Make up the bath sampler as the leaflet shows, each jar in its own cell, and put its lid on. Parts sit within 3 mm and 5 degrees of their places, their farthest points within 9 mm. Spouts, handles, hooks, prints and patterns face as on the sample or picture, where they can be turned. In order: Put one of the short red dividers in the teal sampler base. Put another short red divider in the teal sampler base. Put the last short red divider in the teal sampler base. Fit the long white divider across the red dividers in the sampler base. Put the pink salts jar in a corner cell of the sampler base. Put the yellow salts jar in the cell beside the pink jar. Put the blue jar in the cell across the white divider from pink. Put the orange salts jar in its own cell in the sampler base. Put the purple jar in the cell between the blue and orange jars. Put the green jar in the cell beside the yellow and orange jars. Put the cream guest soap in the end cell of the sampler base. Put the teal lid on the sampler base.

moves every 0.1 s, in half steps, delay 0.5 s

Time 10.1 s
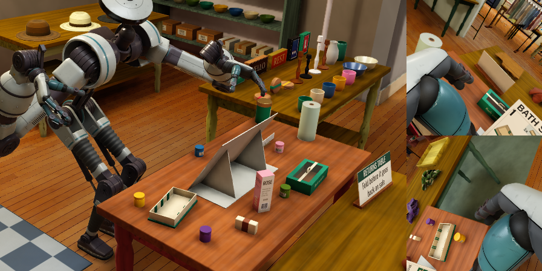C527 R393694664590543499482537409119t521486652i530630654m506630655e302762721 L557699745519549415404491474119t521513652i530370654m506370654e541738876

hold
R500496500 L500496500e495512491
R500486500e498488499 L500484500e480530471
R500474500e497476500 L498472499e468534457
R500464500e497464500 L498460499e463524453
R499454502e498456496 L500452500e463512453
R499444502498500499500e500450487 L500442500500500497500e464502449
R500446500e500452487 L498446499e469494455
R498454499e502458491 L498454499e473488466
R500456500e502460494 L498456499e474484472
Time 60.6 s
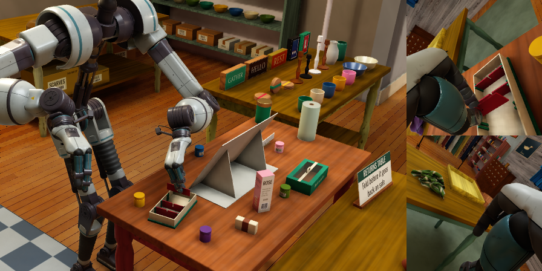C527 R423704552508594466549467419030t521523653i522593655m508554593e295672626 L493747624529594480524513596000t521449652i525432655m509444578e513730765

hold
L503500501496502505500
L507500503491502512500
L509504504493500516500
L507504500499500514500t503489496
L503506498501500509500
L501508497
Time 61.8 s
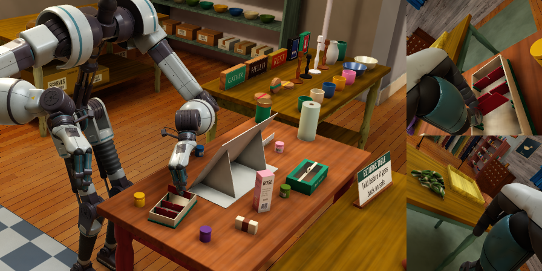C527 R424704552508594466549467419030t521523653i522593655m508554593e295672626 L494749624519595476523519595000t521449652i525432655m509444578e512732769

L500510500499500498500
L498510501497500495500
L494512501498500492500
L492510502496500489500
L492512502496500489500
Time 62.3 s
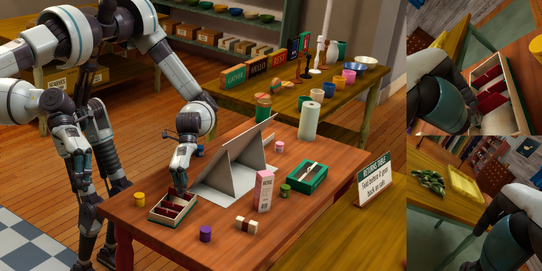C527 R423704552508594466549467419030t521523653i522593655m508554593e295672626 L495752624518595476523519595000t521449652i525432655m509444578e512733770

L497514502498500492500
L500512500498500497500
L500512500499500498500
L500512500
L500508500
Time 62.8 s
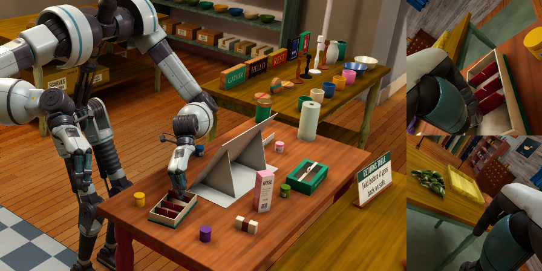C527 R423704552508594466549467419030t521523653i522593655m508554593e295671626 L495754624522594475524520595000t521449652i525432655m509444578e511734771

hold
hold
L500506500
hold
L500500500
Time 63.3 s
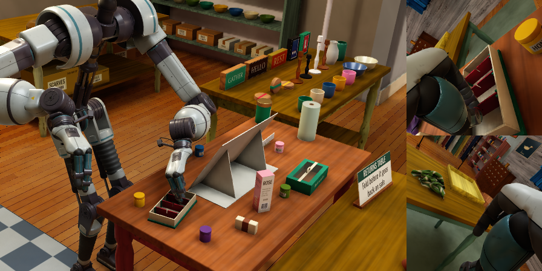C527 R423704552508594466549467419030t521523653i522593655m508554593e295672626 L494758624527592473525521595000t521449652i525432655m509444578e509736773

hold
hold
hold
L500500500
hold
hold
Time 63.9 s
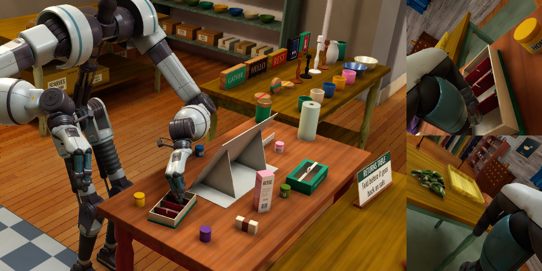C527 R423704552508594466549467419030t521523653i522593655m508554593e295671626 L494758624527592473525521595000t521449652i525432655m509444578e509736773

hold
Lt503492497i502511496
Lt501497499i501504499
Lt499500500i500499500
Lt500501500
hold
Lt501501500i500499500
Lt500502500i499497500
Lt500507500i499494500m500500502
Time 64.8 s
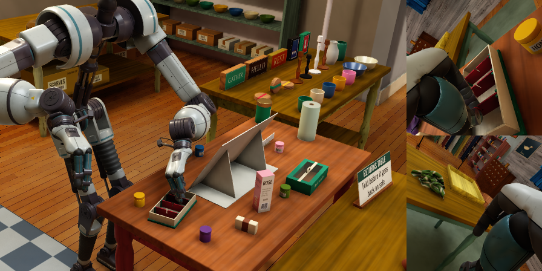C527 R423704552508594466549467419030t521523653i522593655m508554593e295671626 L494758624527592473525520595000t521449652i525432655m509444578e509736773

Lt500508501m500504505
Lm500500507
Lm500500505
L500490500m500499509
L500474500t500498500i500501500m500500508
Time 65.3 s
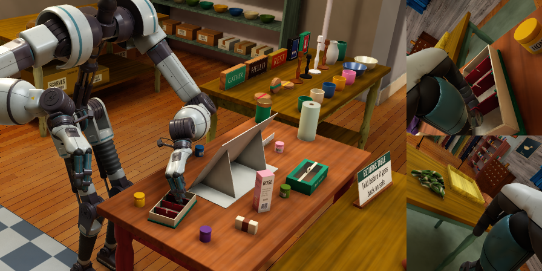C527 R423704552508594466549467419030t521523653i522593655m508554593e295671626 L494758624527592473525520595000t521452652i524429655m509444578e509736773

L503448501502494503500t500499500i500502500
L504424507502484508500t501495499i501504499m500500501
L512410523504476511500t500499500i500501500m500500501
L523414542504470514500
L537430566499470517500t500496499i500504499m500500499
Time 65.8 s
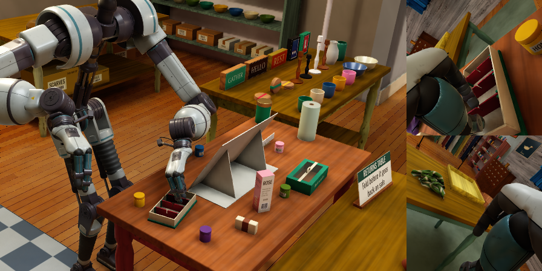C527 R423704552508594466549467419030t521523653i522593655m508554593e295672626 L494756624527592473525520595004t521459653i524424655m509446589e509736773

L545454587492470519500t500499500i500500501m499500500
L551478600489474516500t500499500i500501500
L551494605484476512500t501495499i501505499m500500498
L551502605484476508500t500501501i500501500m500500501e490524627
L550504603487476505500m500500501
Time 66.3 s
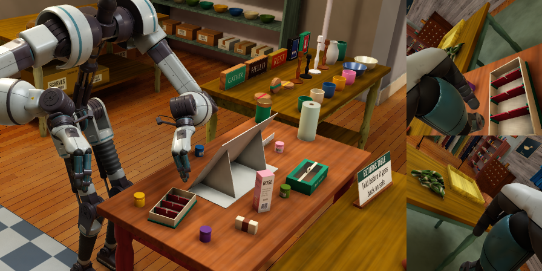C527 R423704552508594467549467419030t521523653i522593655m508554593e295671626 L497736631523595479505520598000t521457653i524426655m509446593e511733770

L553502601492476502500t499503501
L554504598499476503500t500501500
L556504597501476502500
L558504596501474502500
L559504595503474501500
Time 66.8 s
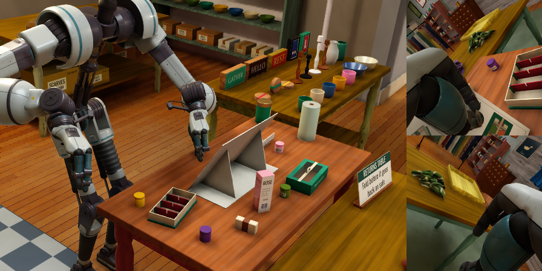C527 R424704552508594466549467419030t521523653i522593655m508554593e295672626 L511731657516594471479532592000t522454653i524430655m508446592e510739796

L561500594503474501500
L563500593501474502500e496478579
L564502592501476502500
L567502588503476501500
L568502587502474499500
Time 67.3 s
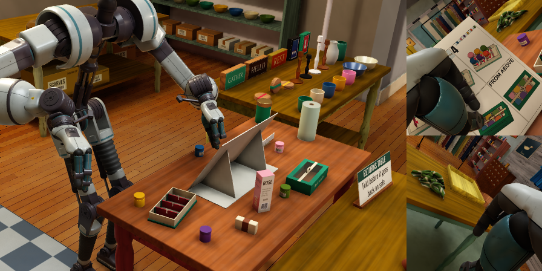C527 R423704552508594467549467419030t521523653i522593655m508554593e295672626 L526732683520594472458534584000t521455653i524428655m508446593e507740823

L570502586500474500500
L572502585500476500500
L575500583501476506500
L578500579501474513500
L575500571499476522500e508466537
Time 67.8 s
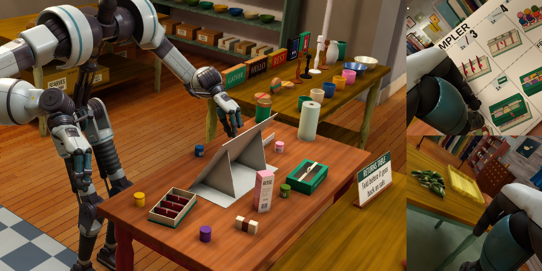C527 R423704552508594466549467419030t521523653i522593655m508554593e295672626 L541732706524595478441532574000t521456653i524428655m508446593e505734844

L570500566496480528500
L565500561492484533500
L561504559490486534500
L562512561488486531500
L563524563486486527500
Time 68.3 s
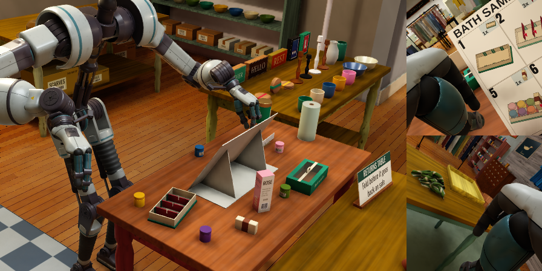C527 R423704552508594466549467419030t521523653i522593655m508554593e295672626 L563732731521596483422527556000t521456653i524428655m508446593e502727860

L552538555489488521500
L538548540493490511500
L524558525498492504500
L514562515498494501500
L507554508
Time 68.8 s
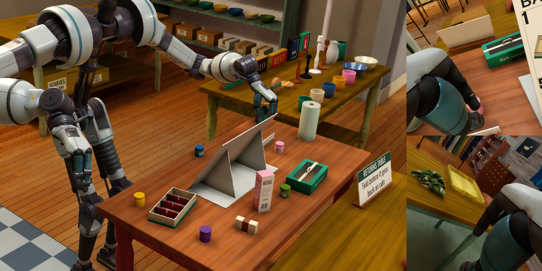C527 R423704552508594466549467419030t521523653i522593655m508554593e295672626 L578734745497597477411508544000t521456653i524428655m508446593e504719867

L504542502
L501522502
hold
hold
L499500498
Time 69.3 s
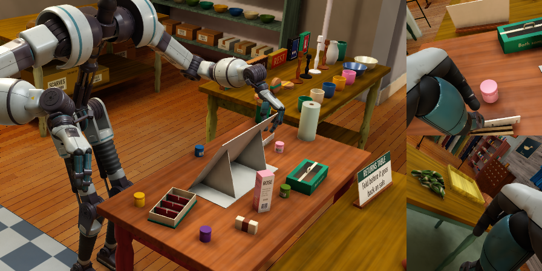C527 R423704552508594467549467419030t521523653i522593655m508554593e295672626 L587749755488594469407500536000t521456653i524428655m508446593e499722870

hold
hold
L500508500
L499516498
L499520498
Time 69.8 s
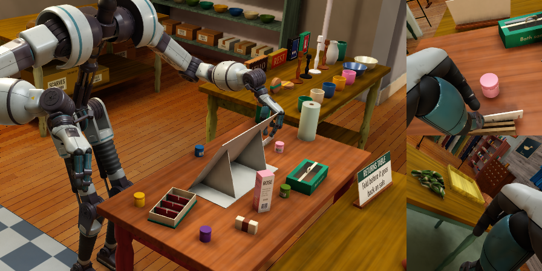C527 R423704552508594466549467419030t521523653i522593655m508554593e295671626 L587752755489595469407501536000t521456653i524428655m508446593e497723870

L500520500
L501520502
L501516502
L500508500
hold
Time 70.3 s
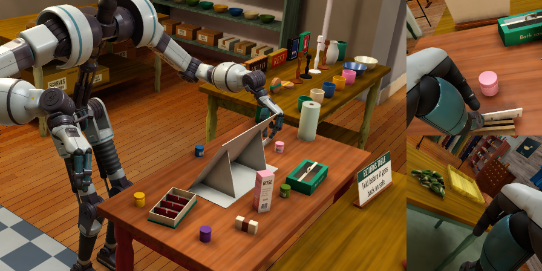C527 R423704552508594466549467419030t521523653i522593655m508554593e295671626 L587754755489595469407501536000t521456653i524428655m508446593e496724870

Lt500498500i500502500
Lt500495500i501505500
Li501506500
Lt500494500i501505500
L502500499t500496499i500504499m500500499
L502488499t500491496i501509496m500500497
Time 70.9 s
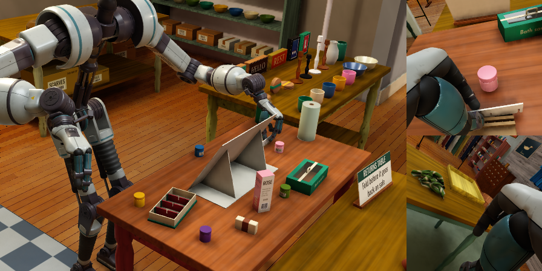C527 R423704552508594466549467419030t521523653i522593655m508554593e295671626 L587758755489595469407501536000t521455653i524428655m508446593e495725869

L502472499t501488495i502512495m501501496
L500454500t501493497i501507497m501500496
L497442499t501495498i501505498m500500496
L492424491t501495499m500500496
L483414482502498499500m500500496
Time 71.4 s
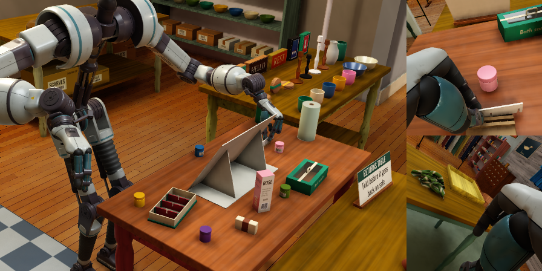C527 R423704552508594466549467419030t521523653i522593655m508554593e295671626 L587758755489595470407501536000t522452654i525433656m508446593e495725869

L463416462503494493500m500500496
L445434442507494489500t501494498i501507498m500500496
L431458432511492479500t501493498i501508498m500500496
L427478429512492469500t501492497i501510497m500499497
L425494426513492467500t501490497i502511496m500499498
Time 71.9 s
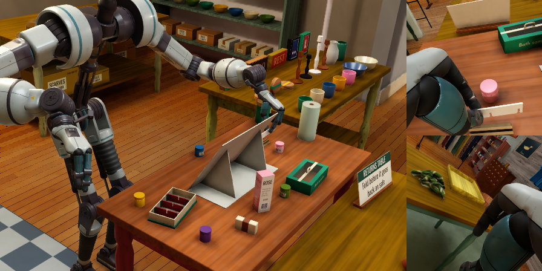C527 R423704552508594466549467419030t521523653i522593655m508554593e295671626 L587747755489595469407501536000t521451653i525433655m509446587e499721870

L424500424513494467500t501489496i502512495m500499498
L422500421508496474500t502487496i502513495
L420500417501496483500
L422502416499496494500
L426502416497498502500e494546404
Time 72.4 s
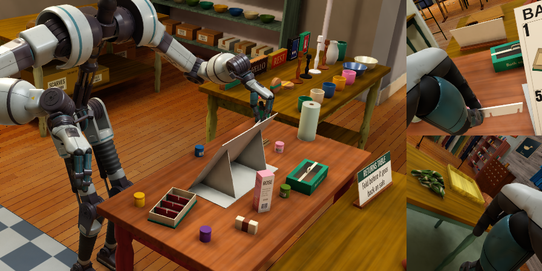C527 R423704552508594466549467419030t521523653i522593655m508554593e295671626 L574730742503597475405511531000t521451653i525433655m509446581e504724862

L429500417494498506500e492538405
L431500416494498506500e485536402
L432500413494498506500e481534397
L432502413494498506500e479532398
L433502412494498506500e477526399
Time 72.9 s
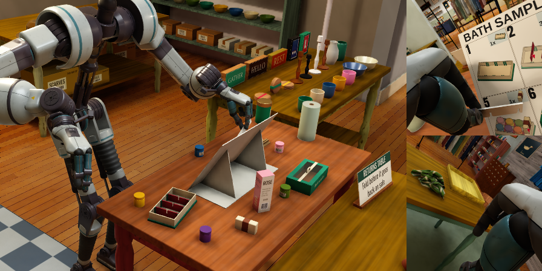C527 R423704552508594466549467419030t521523653i522593655m508554593e295671626 L552729719527595481409531526000t521450653i525433655m509445579e501739840

L437500410494500506500e475520401
L438498409494500506500e473516400
L438502409494498506500e470512404
L440502408493498504500e467508406
L442500404493498504500e468502407
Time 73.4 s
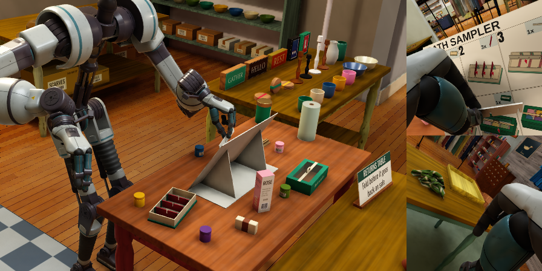C527 R423704552508594466549467419030t521523653i522593655m508554593e295671626 L533729696523595477407528522000t521450653i525433655m509445579e497748813

L447502404494500506500e466498408
L449498403493500509500e464494409
L451500403495502515500e460492410
L453500402496502521500e458488411
L455502401497504523500e482474415
